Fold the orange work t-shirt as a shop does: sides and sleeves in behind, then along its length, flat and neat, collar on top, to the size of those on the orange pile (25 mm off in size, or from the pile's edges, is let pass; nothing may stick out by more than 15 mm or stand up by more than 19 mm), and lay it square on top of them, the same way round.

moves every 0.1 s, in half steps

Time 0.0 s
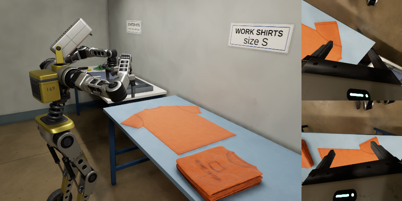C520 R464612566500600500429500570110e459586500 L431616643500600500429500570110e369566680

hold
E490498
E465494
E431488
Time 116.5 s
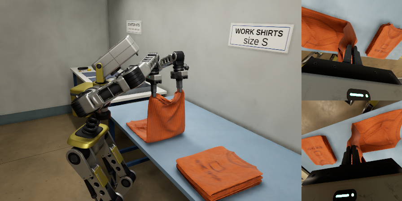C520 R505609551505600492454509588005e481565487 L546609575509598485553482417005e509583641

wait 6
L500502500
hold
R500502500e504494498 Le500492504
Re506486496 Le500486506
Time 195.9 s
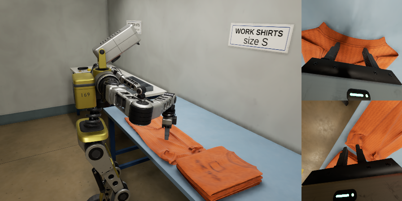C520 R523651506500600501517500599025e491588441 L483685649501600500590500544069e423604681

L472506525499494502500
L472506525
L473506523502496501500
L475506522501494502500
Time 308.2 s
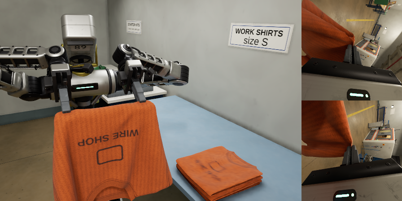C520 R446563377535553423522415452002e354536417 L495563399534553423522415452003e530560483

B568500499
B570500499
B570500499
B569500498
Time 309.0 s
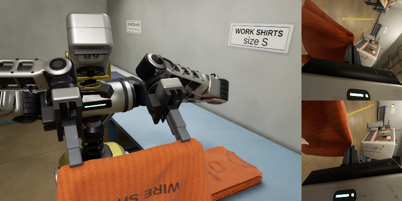C520 R470563322534553423522415452002e377536363 L519563344534553422522415451003e555560428

B552500499
B546500499
B539500499
B532500499
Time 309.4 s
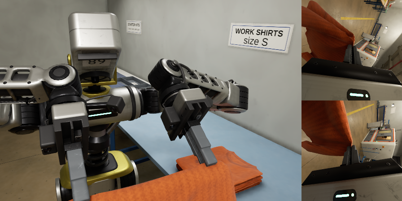C520 R477563305534553423522415452002e386536344 L526563326533553422521415451003e563560408

B525500499
B517500500
B508500500
B502500502
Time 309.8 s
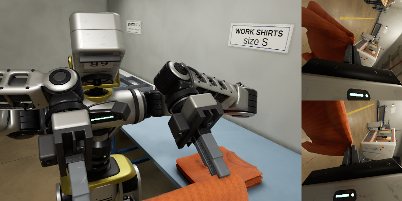C520 R480563299534553422522415452002e389536337 L529563320533553422521415451003e566560401

B500500506
B502500513
B504500520
R503500499 B505500527
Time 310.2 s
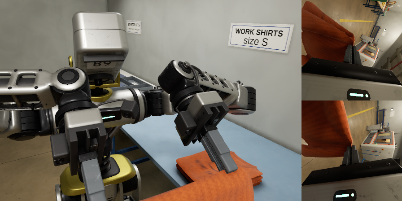C520 R486563300538553424524415453002e392536334 L534563324537553424524415452003e567560405

R502500501 L502500501 B505500533
B506500539
R502500501 L501500503 B507500544
B508500550
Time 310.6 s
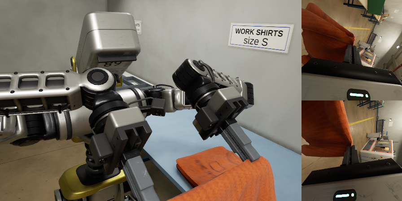C520 R503563303547553429530415456002e405536326 L548563333546553429529415456003e571560416

B508500555
B509501560
B510501564
R502500501 L502500501500498500500 B511501569
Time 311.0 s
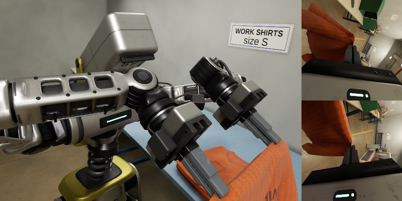C520 R529563312559553439537415462002e427536316 L567563349559553439537415462003e574560435

R502500501 B511501572
B511501575
B511500578
B512500581
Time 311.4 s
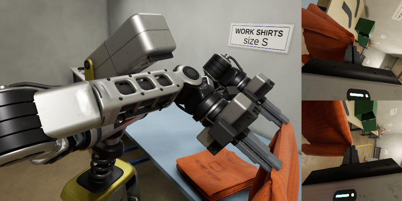C520 R557563329572553455545415472002e457536310 L585563374572553455545415472003e572560458

B513501582
L501500502 B513501583
B513501584
B513501584
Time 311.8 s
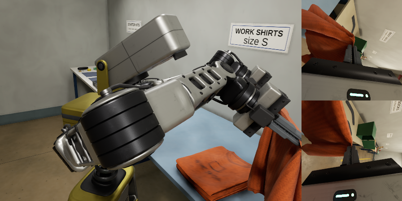C520 R583563355581553475551415484002e490536310 L598563406581553475551415484003e564560484

B512501583
B512501583
B512501581
B512501579
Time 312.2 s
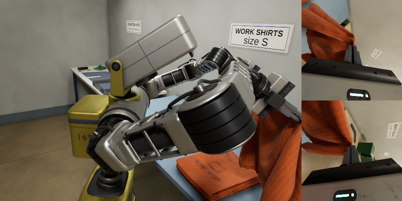C520 R600563385585553495553415498002e522536320 L603563439585553495553415497003e550560506

B512501577
B512501574
B511501570
B510501566
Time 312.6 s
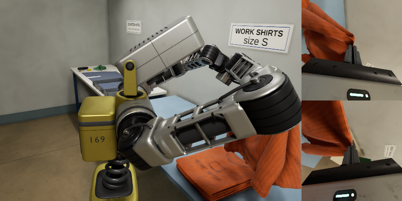C520 R609563416584553514552415509002e548536334 L600563468583553514552415509003e533560522

B509500562
L500498498 B508500558
B508500553
B508500547
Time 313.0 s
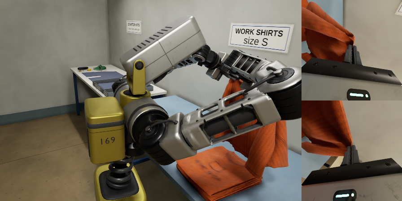C520 R611563440580553528550415518002e566536350 L593563490580553528550415518003e518560532

B507500541
R501500498 B505501536
L499500498 B504501530
B503500523
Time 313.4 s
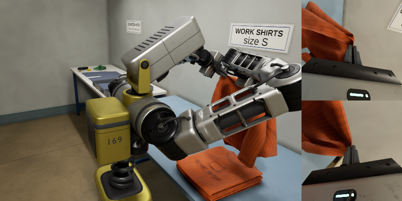C520 R610563454576553537548415523002e575536361 L587563502576553537548415523003e507560537

L501500498 B503500516
R501500496 L503500497 B502500510
hold
R499498497
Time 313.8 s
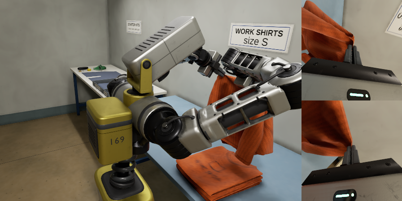C520 R610563458575553539547415525002e578536365 L586563505575553539547415524003e504560538

R499498497
hold
hold
hold
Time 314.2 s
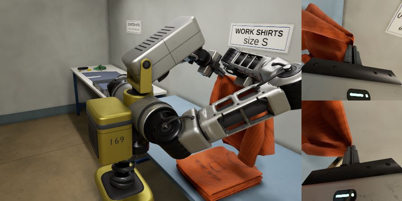C520 R610563457576553539547415524002e578536364 L586563505575553538547415524003e504560538

hold
hold
hold
hold
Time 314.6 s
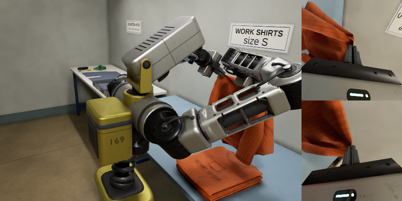C520 R610563457576553539547415524002e578536364 L586563505575553538547415524003e504560538

hold
hold
hold
hold
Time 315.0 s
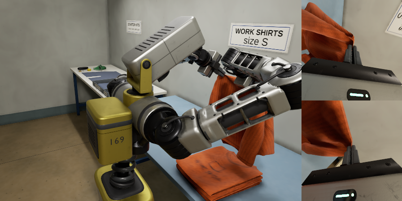C520 R610563457576553539547415524002e578536364 L586563505575553538547415524003e504560538

hold
hold
hold
hold
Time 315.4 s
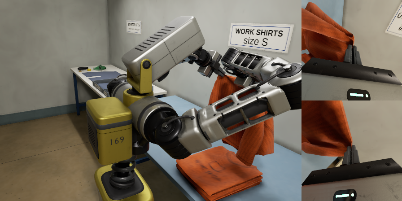C520 R610563457576553539547415524002e578536364 L586563505575553539547415524003e504560538

hold
hold
hold
hold
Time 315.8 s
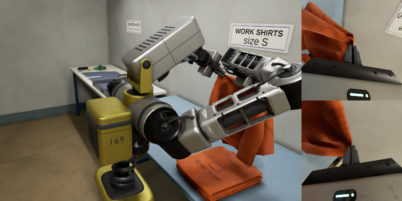C520 R610563457576553539547415524002e578536364 L586563505575553539547415524003e504560538

hold
hold
hold
hold
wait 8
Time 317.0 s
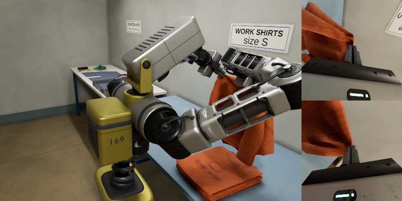C520 R610563457576553539547415524002e578536364 L586563505575553538547415524003e504560538

B499500497
B498500489
B496500479
B494500469
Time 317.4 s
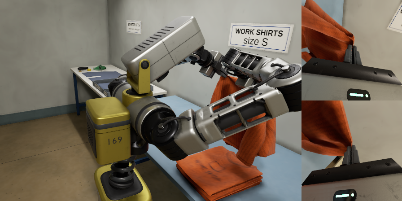C520 R611563451577553535548415522002e575536361 L589563500577553535548415522003e507560536

R499500496 L501500496 B492500459
B491501451
B490501443
R500498500 B488501437
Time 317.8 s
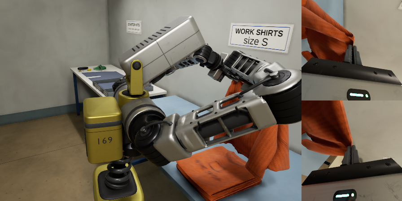C520 R610563428582553523551415515002e562537346 L596563480582553523551415514003e520560530

B487500431
R498498498 L498498498 B486501427
B486501423
B485501421
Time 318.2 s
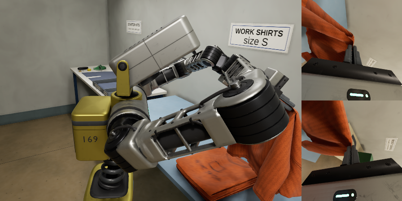C520 R603563396585553504553415503002e538537327 L601563450585553504553415502003e538560516

B485501420
B485501421
L500498500500502500500 B486501423
R500500500 L500500500 B487501427
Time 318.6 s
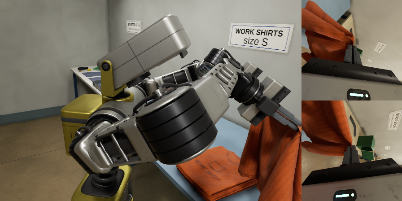C520 R587563365583553483552415490002e508537314 L598563418583553483552415489003e553560497

B487501431
B488501436
B489501443
R501500502 B491500451
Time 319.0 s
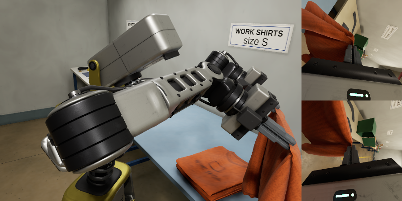C520 R570563345579553468549415480002e481537309 L591563394578553468549415480003e562560479

L502500504 B493500459
R501500502 B494500468
B496500478
R502498503 B498500488
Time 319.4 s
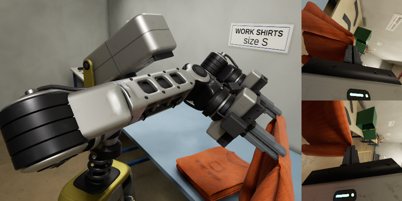C520 R561563336575553461547415476002e467537308 L586563384575553461547415476003e565560470

L501500502 B497500495
B491500496
B481500493
B469501488
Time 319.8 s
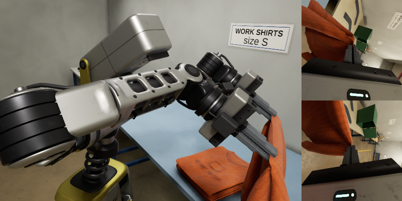C520 R555563337575553460547415475002e462537310 L581564384574554459547416475003e562560470

B459501483
L495496503 B451501480
B444501478
L497498500 B439501475
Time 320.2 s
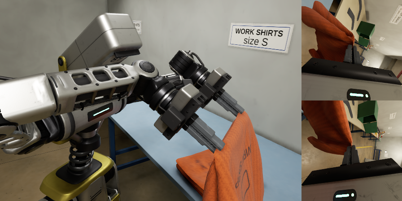C520 R530563342572553455545415472002e438537320 L558563387571553455545415472003e547560474

B436501474
B434502473
B435502473
B437502474
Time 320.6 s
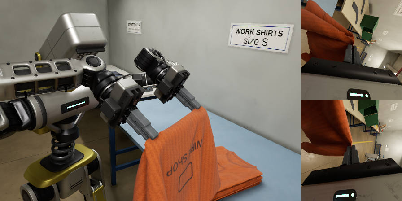C520 R498563351568553449543415469002e404537336 L530563393568553449543415468003e526560480

B441501476
B447501479
B455501482
L504502501 B463501485
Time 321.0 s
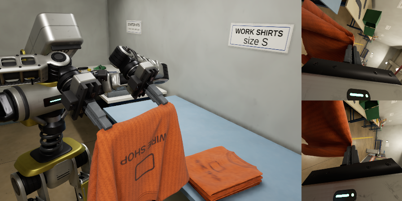C520 R474563359565553445541415466002e378537351 L508563400564553445541415466003e509560487

B473500489
B484500493
hold
B500500504
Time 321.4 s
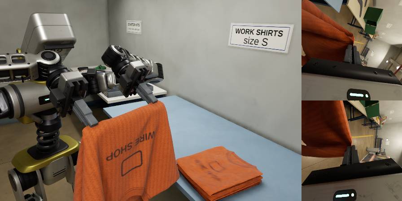C520 R468563361564553444540415466002e369537357 L503563402563553444540415465003e503560490

B501500513
B500500521
R499498504 B499500529
L500498503500498500500 B499500537
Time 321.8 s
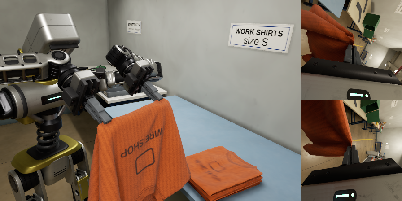C520 R475563368568553449543415468002e376537356 L508563410567553449543415468003e502560497

R501500501 L501500501 B499500544
R501500501 B500500551
R501500502 B500500557
B500500563
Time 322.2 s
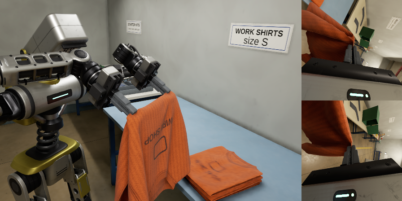C520 R491563384575553461547415476002e394536356 L516563431575553461548415476003e496560514

R501500502 B500500568
L499498503 B500500572
B500500576
B500500579
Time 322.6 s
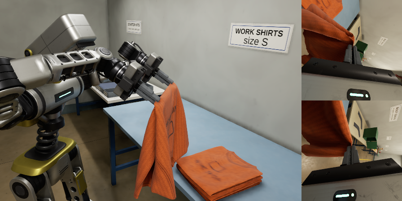C520 R507563410582553478551415487002e418536361 L521563461582553479552415487003e484560537

B500500581
B500500581
B500500582
B500500581
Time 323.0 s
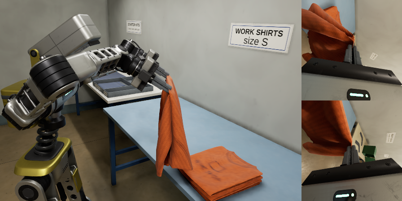C520 R518563442585553499553415500002e444536372 L518563495585553500553415500003e463560559

B500500580
B500500578
B500500575
B500500570
